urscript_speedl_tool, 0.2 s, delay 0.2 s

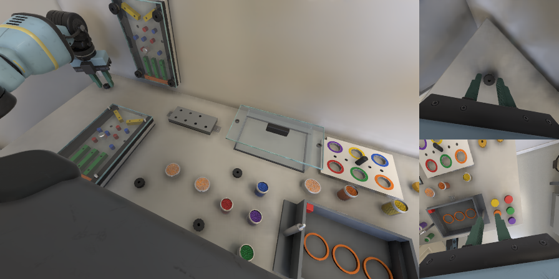R 428 247 -11, 0 100 0, 91 0 -40, 26. L -407 407 575, -1 99 11, 99 0 11, 33. Base. Camera 429, 0 80 60, 100 0 0

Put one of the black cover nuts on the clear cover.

speedl(in_tool([0.000, 0.000, 0.000, 0.00, 0.00, 0.00]), a=5) # right
rq_move(195) # right
speedl(in_tool([0.000, -0.001, 0.003, 0.00, 0.00, 0.00]), a=5) # left
rq_move(177) # left
set_base([0.000, 0.000, 0.00])
